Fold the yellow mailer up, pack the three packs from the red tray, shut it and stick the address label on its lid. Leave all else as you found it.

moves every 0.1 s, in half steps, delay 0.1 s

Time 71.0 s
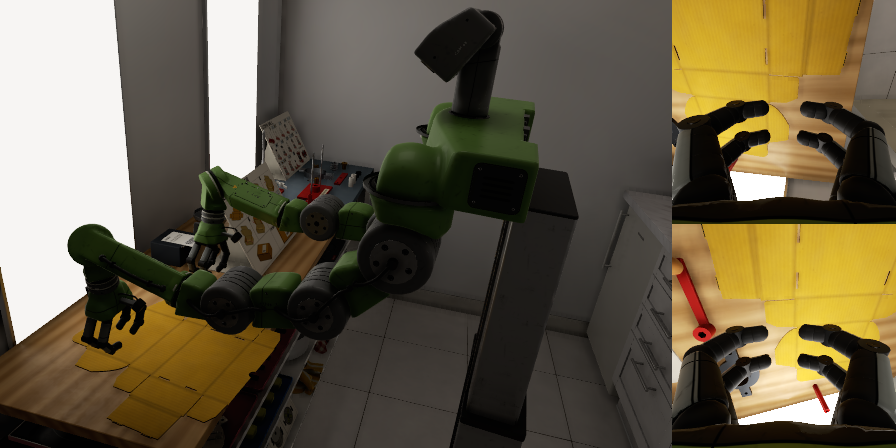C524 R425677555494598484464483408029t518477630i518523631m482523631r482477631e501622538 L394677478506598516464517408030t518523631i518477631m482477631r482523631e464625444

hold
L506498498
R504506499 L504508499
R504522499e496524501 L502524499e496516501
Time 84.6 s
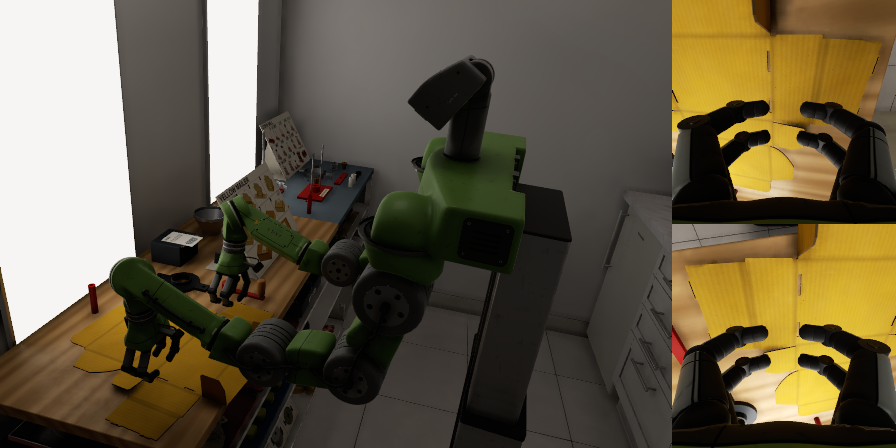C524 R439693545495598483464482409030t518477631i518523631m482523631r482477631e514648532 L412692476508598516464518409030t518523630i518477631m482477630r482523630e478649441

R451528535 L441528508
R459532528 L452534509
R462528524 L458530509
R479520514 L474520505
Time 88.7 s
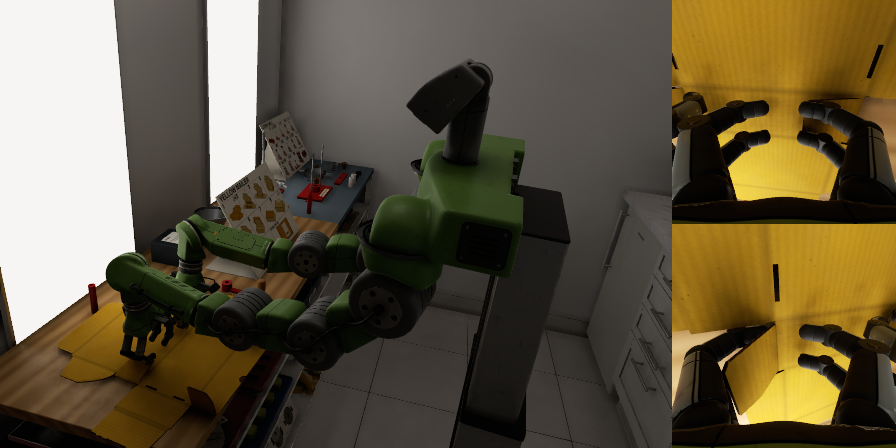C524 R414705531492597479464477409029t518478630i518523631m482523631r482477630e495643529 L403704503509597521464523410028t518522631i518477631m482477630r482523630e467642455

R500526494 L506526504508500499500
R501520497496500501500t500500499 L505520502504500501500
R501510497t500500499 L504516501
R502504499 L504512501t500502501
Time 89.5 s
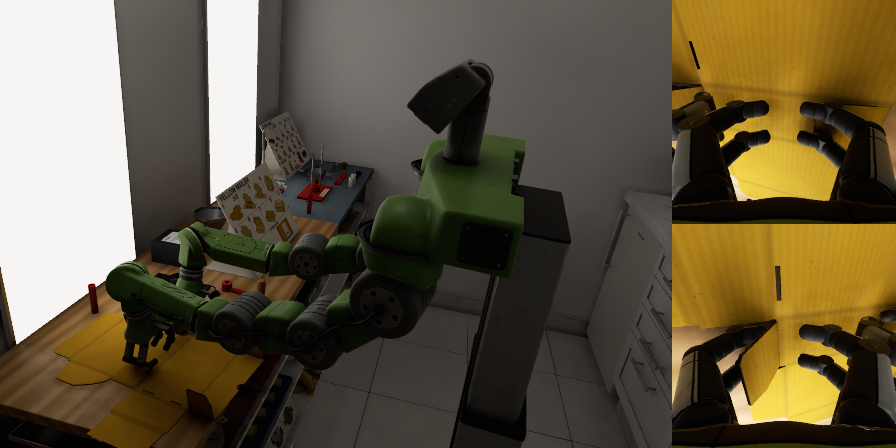C524 R413707531491597476464475410029t518477630i518523631m482523631r482477631e495645530 L403707503509597523465525410030t518523631i518477631m482477630r482523630e467644454

R527426539513500495500 L494426453487500505500
R550426527509500497500 L517426447t500499500
R566438506 L544436452t500499499
R551462494 L540458469
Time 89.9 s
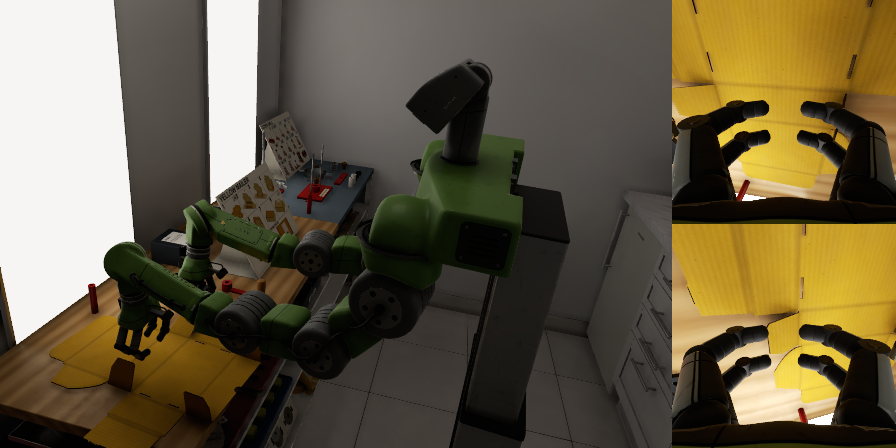C524 R420693537493598484464482408030t518477631i518523631m482523631r482477630e498643530 L404693495506598517464518408030t518524631i518477631m482477630r482523631e469642452

R522484496499500498500 L521482486
L503498497
hold
hold
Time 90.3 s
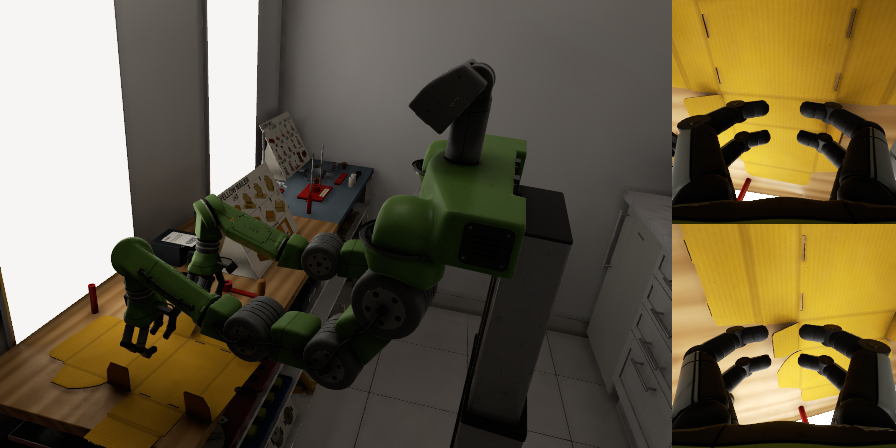C524 R424690536493598484464482409030t518477631i518523631m482523631r482477630e503644529 L407690492506598516464518408030t518523631i518477631m482477630r482523631e472643449

hold
R508494497 L506494498
R508494497 L508494497
hold
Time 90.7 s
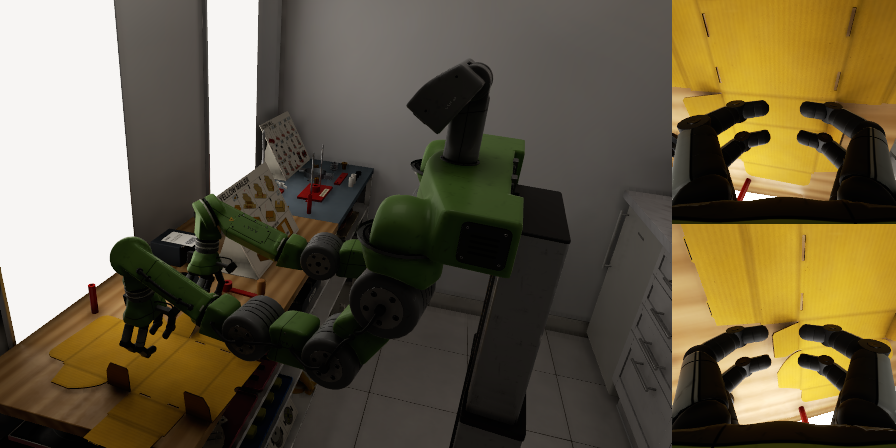C524 R425690536493598484464482409030t518477631i518523631m482523631r482477630e503644529 L408689492506598517464518408030t518523631i518477631m482477630r482523631e472643449

hold
hold
hold
B500503501
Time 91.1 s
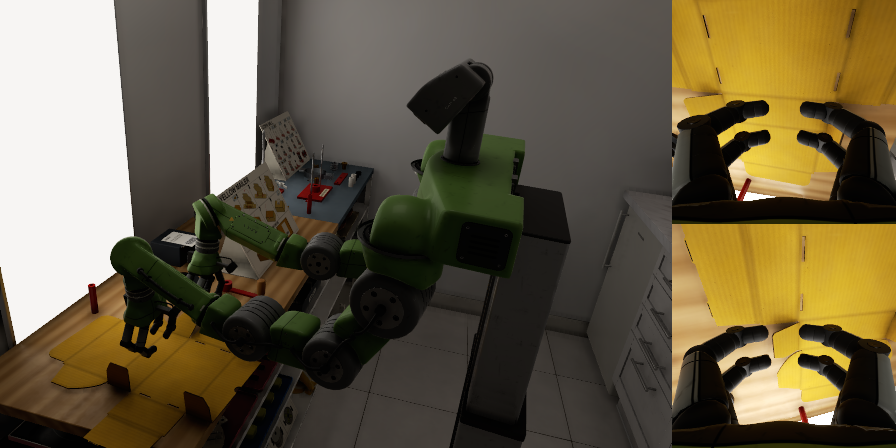C524 R425690536494598484464482409030t518477631i518523631m482523631r482477630e503644529 L408689492507598516464518408030t518523631i518477631m482477630r482523631e473643449

B502514502
B503528505
B504537506
L495502485 B503535506
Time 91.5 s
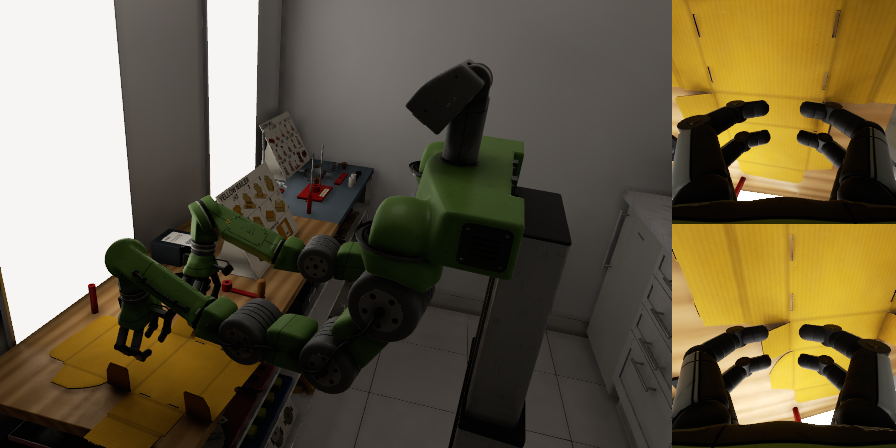C524 R420690527494598483465482408030t518477631i518523631m482523631r482477630e498644520 L404689483506599516465517408030t518523631i518477631m482477630r482523631e469643440

B503523504
hold
hold
hold
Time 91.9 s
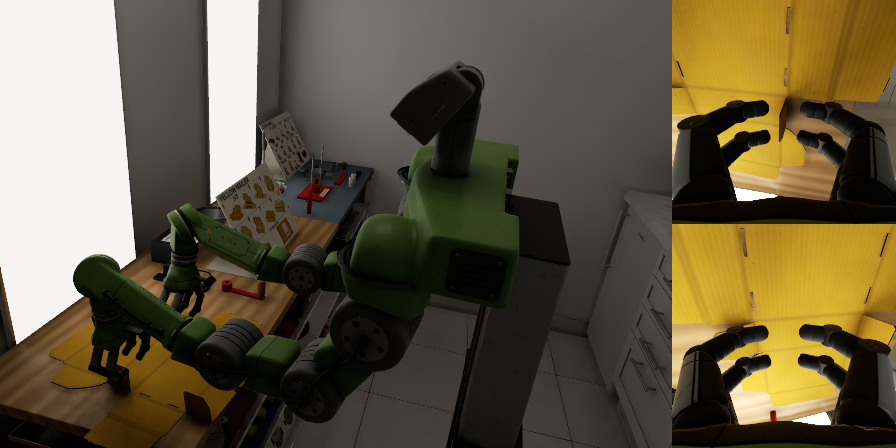C524 R416690518494599484465483408030t518477631i518523631m482523631r482477630e495644514 L400690473507598517466519408030t518523631i518477631m482477630r482523631e466643433

hold
hold
hold
hold
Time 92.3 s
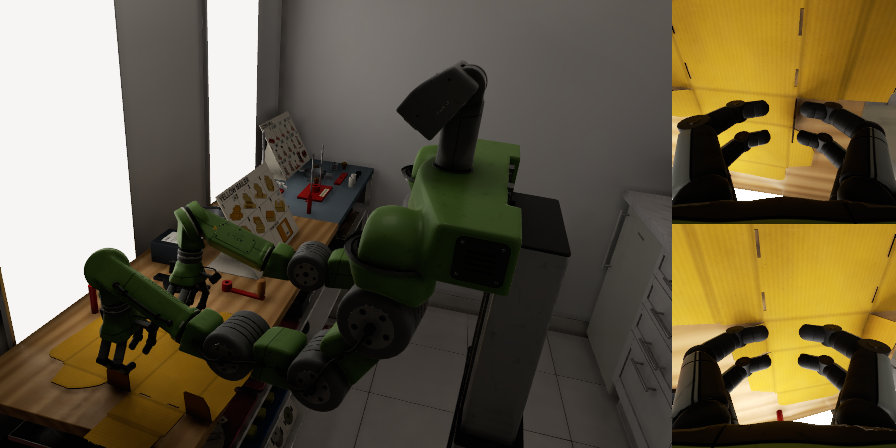C524 R417690521494598483465482408030t518477631i518523631m482523631r482477630e495644515 L401689476506598516466517408030t518523631i518477631m482477630r482523631e466643434

hold
R506498504
hold
R504498505 L508498504t500497500i500503500m500503500r500497500
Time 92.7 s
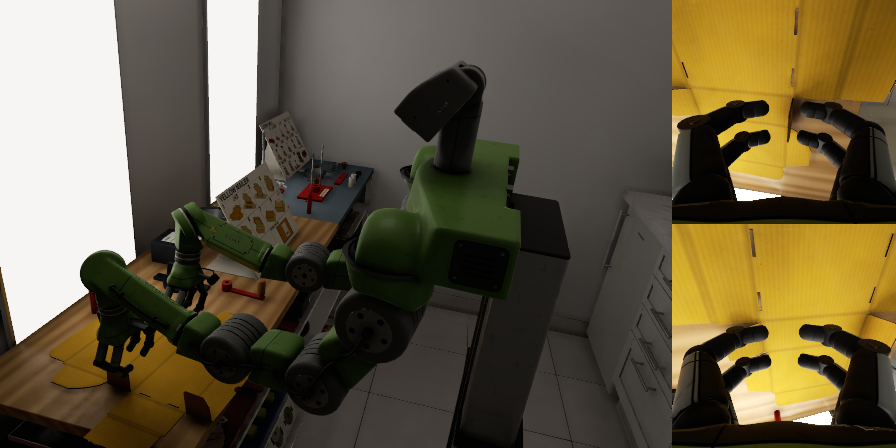C524 R417690520494598483465482408030t518477631i518523631m482523631r482477630e495644515 L401689475506598516466518408030t518523631i518477631m482477630r482523631e466643434

R500502525 L534504518504500499500t500495500i500505500m500505500r500494500
R500506551 L564510539509502497500i500505500
R502508567 L583514552511502496500t500497500i500505500m500505500r500494500
R504508573 L582514554511502496500t500498500i500504500m500504500
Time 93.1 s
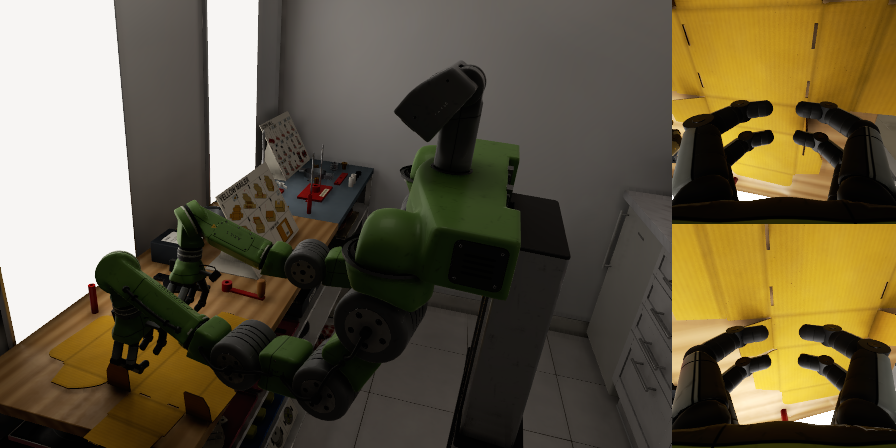C524 R417691529494598483465482408030t518477631i518523631m482523631r482477630e494643519 L411691482508597521465523409020t518518631i518482631m482482630r482517631e473649435

R503508571 L568520544511500494500t500498500
R503510564 L550528536511500494500t500501500m500501500r500498499
R502526542 L539534529513500494500t500498499i500505498m500505498r500495498
R503542516 L534536524511500496500t500499500i500501500m500501500r500500499
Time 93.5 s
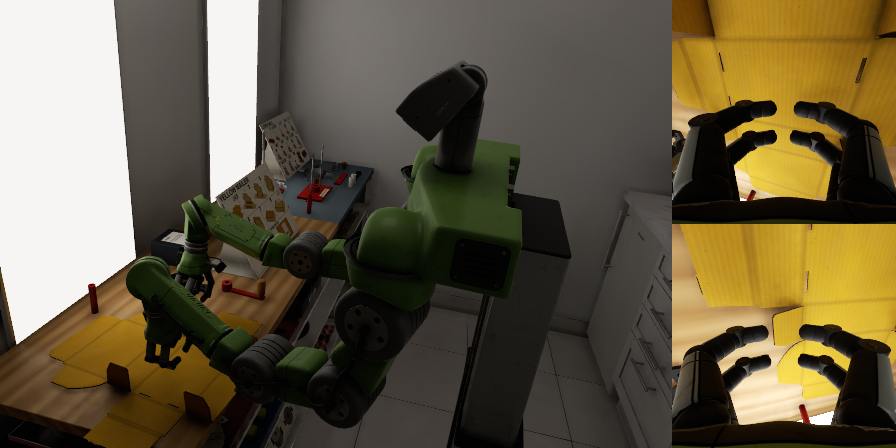C524 R417694542494598483465482408030t518477631i518523631m482523631r482477630e493642525 L422696491511595529466531411016t518517630i518485630m482485630r482514630e480656435

R503550503 L524556515508500497500t500498499i500503499m500503499r500498499
R504548499 L510572505t500499501i500498501m500498501r500503501
R497538484 L504572499r500502501
R491526467 L501556497
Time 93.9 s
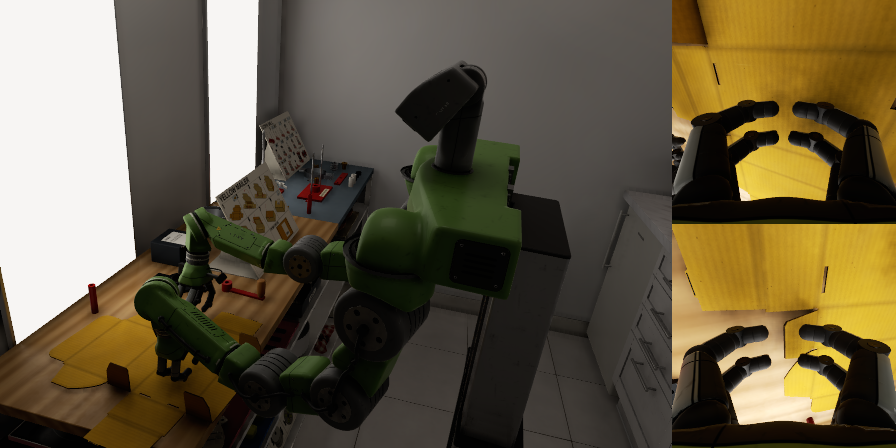C524 R417704541494598483465482408030t518477631i518523631m482523631r482477630e493646525 L425710493512594531467534412013t518515631i518486630m482486630r482514630e483662434

R489502461 L501532497
R489484468 Lt500501501
R485474469 Lr500503502
R484472465 Lt500503503r500504502
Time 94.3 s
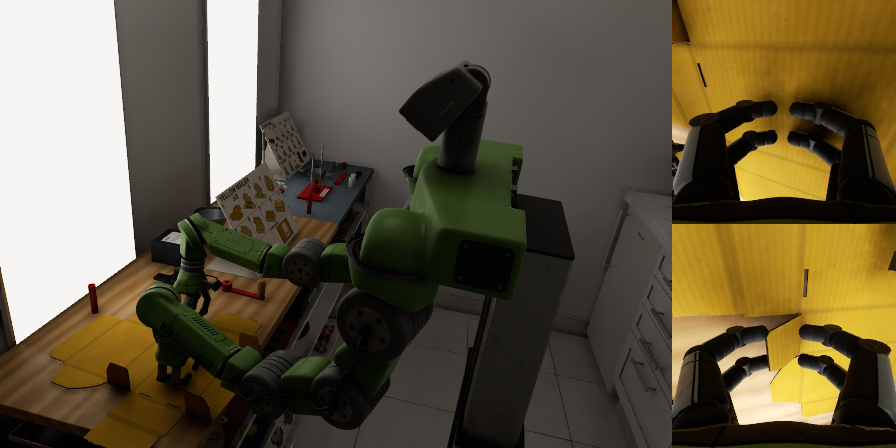C524 R415703535494598484465483408030t518477631i518523631m482523631r482477630e492646522 L425711493510595531466532412011t518513629i518485631m482485630r482512629e483663434

R482474460 L504524499t500504503
R483480457 Lr500505503
R483490457 Lt500505504r500506503
R484500459
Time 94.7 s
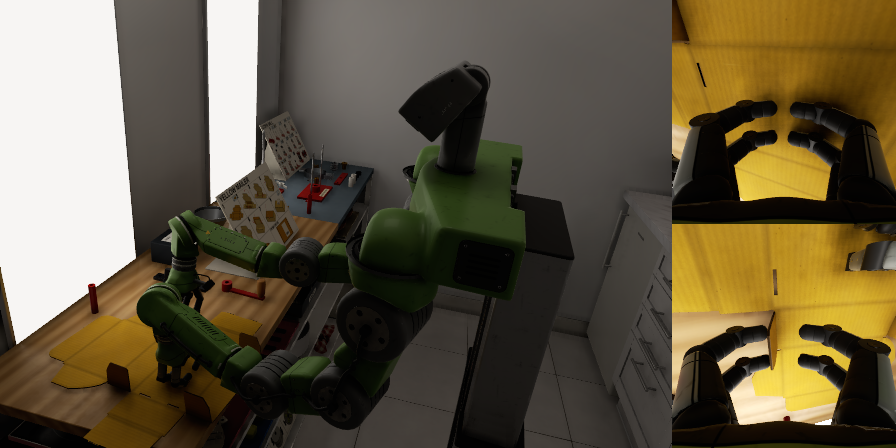C524 R411699526494598484465483408030t518477631i518523631m482523631r482477631e490643518 L425711493510595530467532411012t519513629i518485631m482485630r482513629e483663434

R485514461496500501500 Lt500505504r500506503
R486526465492500503500t500500499 Lr500506504
R488534472489502504500 Lt500505504r500506504
R491536480487502505500 Lr500507504
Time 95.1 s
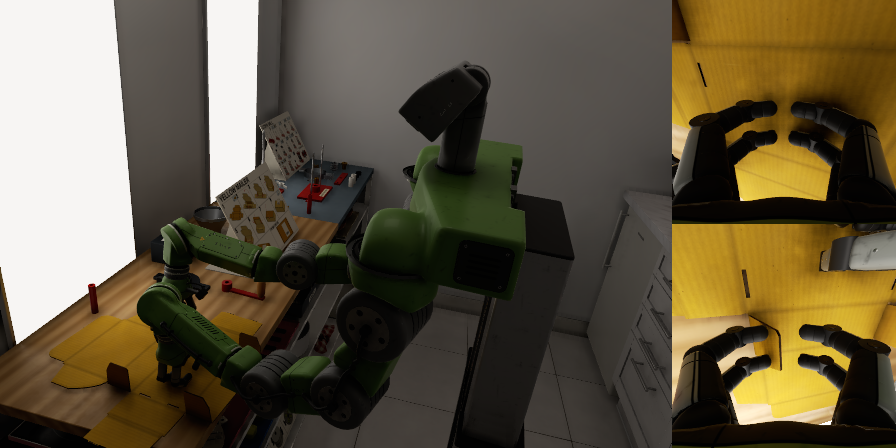C524 R408703518492598480465478409030t518477630i518523631m482523631r482477630e488645516 L425711493510595530467532411013t519514630i518485631m482485630r482513630e483662434

R494534487489500506500
R496528493493500504500r500499501 Lt500505503
R499522496
R499516498
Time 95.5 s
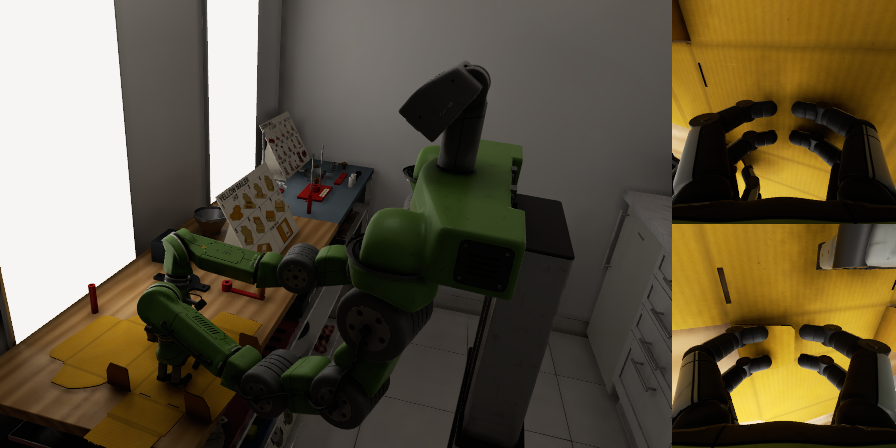C524 R408708516490596474466472410030t518477630i518523631m482523631r482478630e489647516 L425710494510595530467532411013t519515630i518485631m482485630r482514631e483662434

hold
R498500501t500500501 Lr500507502
R503478508506500498500
R506456519511500496500
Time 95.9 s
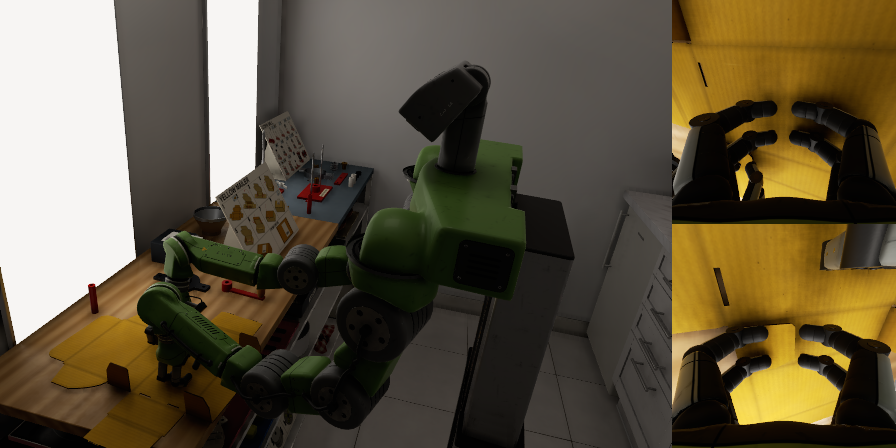C524 R408708517490596475465474410030t518477631i518523631m482523631r482477631e489647516 L425710494510595530467532411014t519515630i518485631m482485630r482514631e483662434

R511436532513500494500r500499501 Lt499505504
R521430543513500494500r500499500
R546432541r500500499
R566444532e547502507 Le504512492
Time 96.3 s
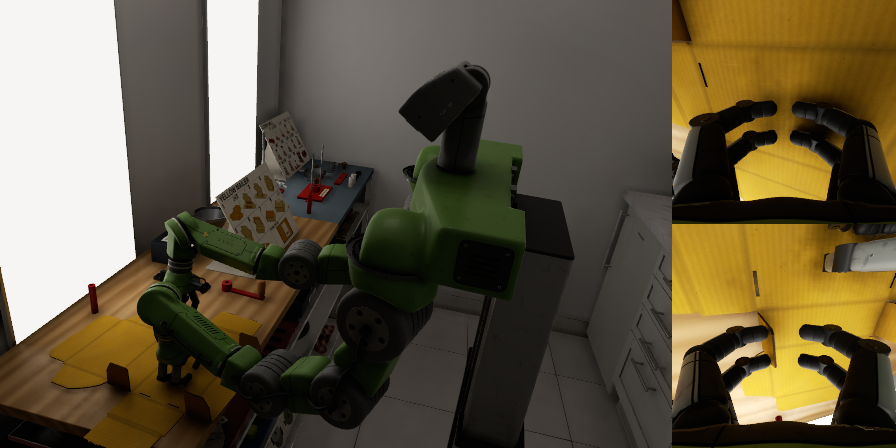C524 R413694525492598483465482408030t518477631i518523631m482523631r482476631e492645517 L425710494511595530467532411014t518515631i518485631m482485630r482515631e483662434

R550466517
R519486506
Lt500505503
R497500499
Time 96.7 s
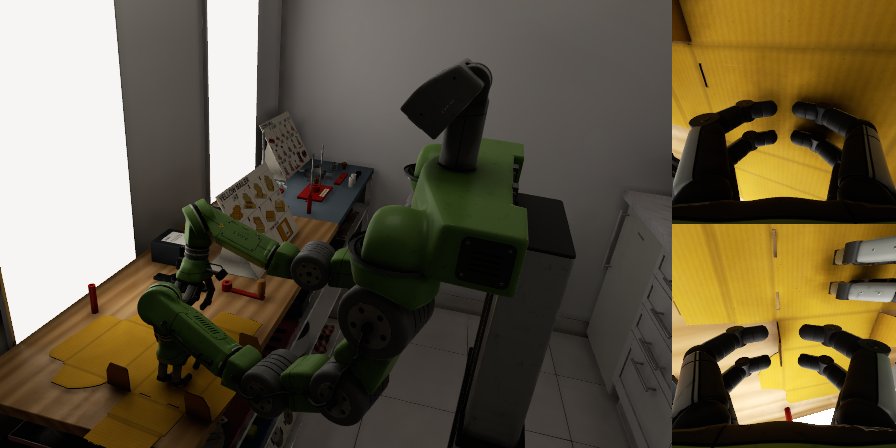C524 R420690527493598483465482408030t518477631i518523631m482523631r482477630e496645518 L425710494511595530467532411014t518515631i518485631m482485630r482516631e483663434

hold
R506500500501502497500t500497500i500503500m500503500r500497501
R539502502501514497500t500494500i500506500m500506500r500494501 Lr500505503
R577506501499526496500 Lt500505502
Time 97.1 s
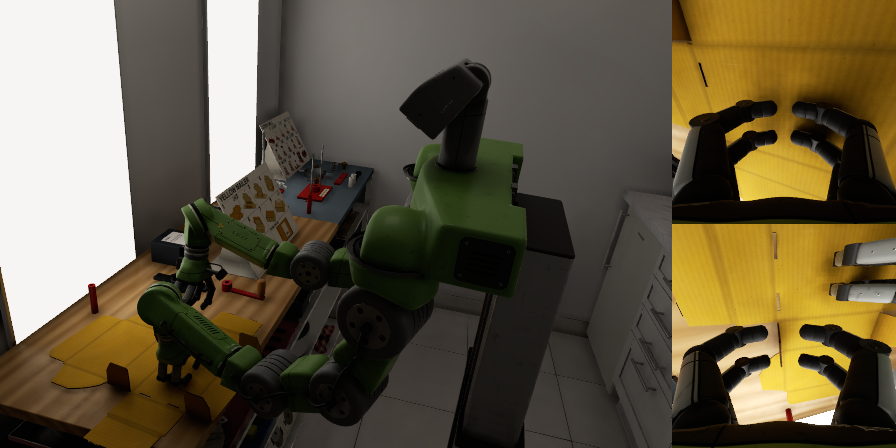C524 R421690527493598484463483409032t518476631i518524631m482524631r482476631e497645518 L425710494510595530467531411014t518515631i518485631m482485630r482516631e483663434

R597508501499534496500r500496500
R600506502498536494500 Lr500504502
R600506502498538494500
R598506502498538494500 Lt500505503
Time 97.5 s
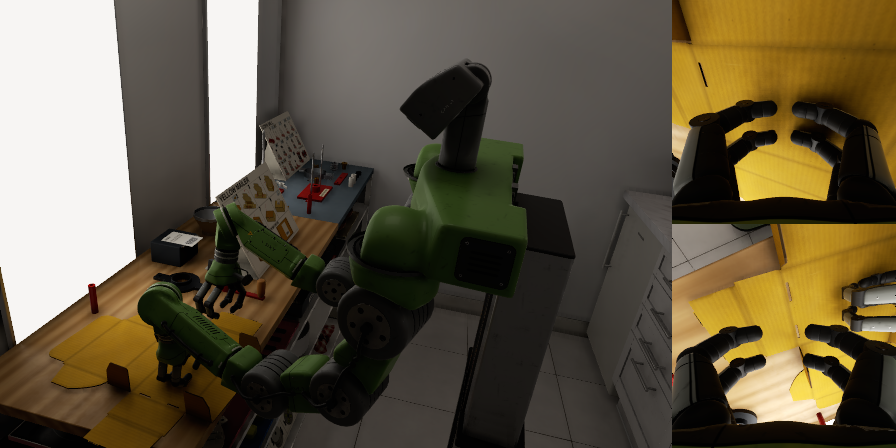C524 R440691527491598485442483420041t518471631i518529631m482529631r482471631e513654515 L425710494510595530467532411014t518515630i518485631m482485630r482516631e483663434

R599508504498536494500
R591512507497538492500 Lr500503502
R556530515498550494500
R514552523499564496500
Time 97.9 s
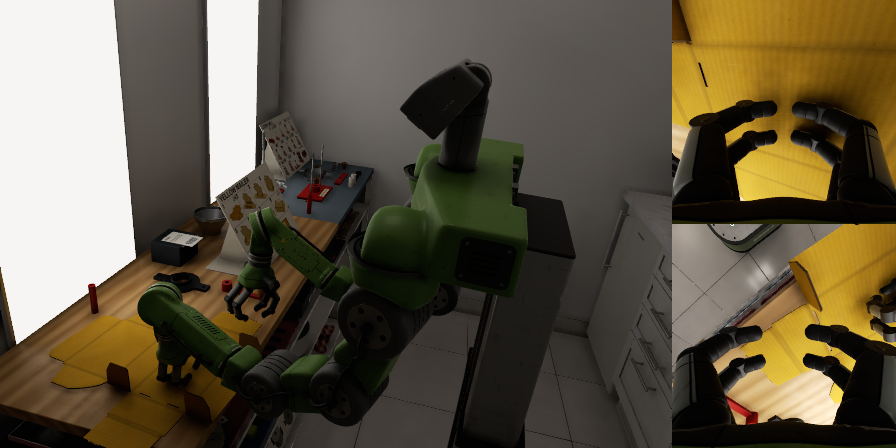C524 R460692529489598486422483439042t518471631i518529631m482529631r482471631e531660512 L425710494510595530467532411014t518515630i518485631m482485630r482516631e483663434

R491566530499572496500 Lt500505504
R489562529499570498500 Lr500502502
R494540519500544500500
R498516507500518500500
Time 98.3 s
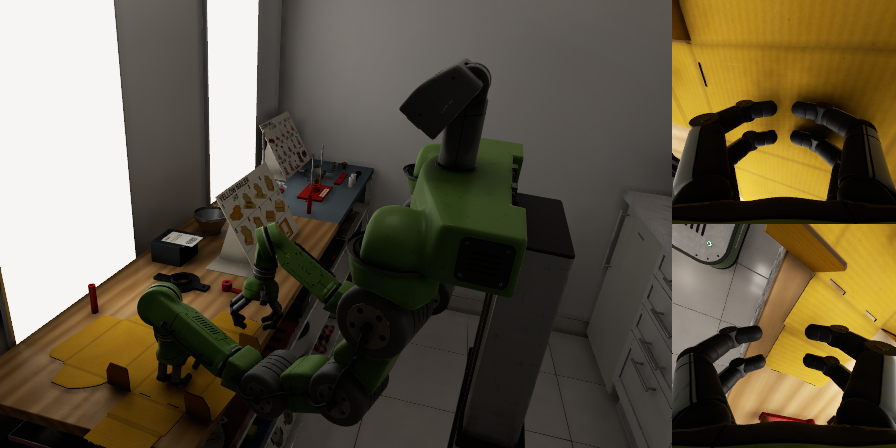C524 R459705535485599492403484484042t518471631i518529631m482529631r482471631e534672511 L425710494510595530467532411013t518515631i518485631m482485630r482515631e483663434

hold
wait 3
R497502499
R493504498
Lr500502501
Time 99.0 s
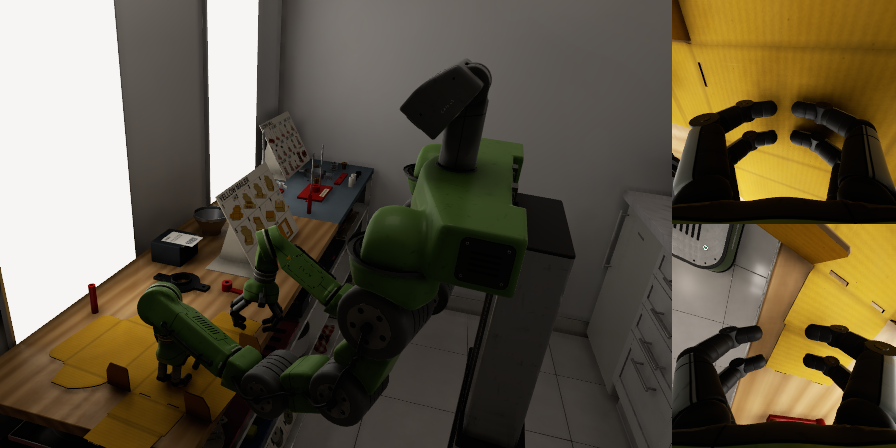C524 R459705535485599492402484485042t518471631i518529631m482529631r482471631e534672511 L425710493510595530467532411013t518515631i518485631m482485630r482515631e483663434

R496502499 Lt501506503
hold
hold
R497502499 Lt500506503
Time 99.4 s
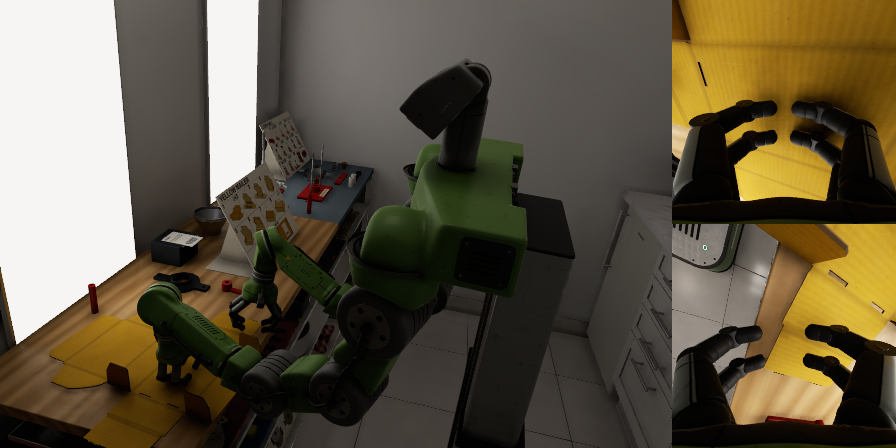C524 R458706535485599492402484485042t518471631i518529631m482529631r482471631e533672511 L425710494510595530467532411013t519515631i518485631m482485630r482515631e483663434

R497514499
R497524499
R498528501
R496524499
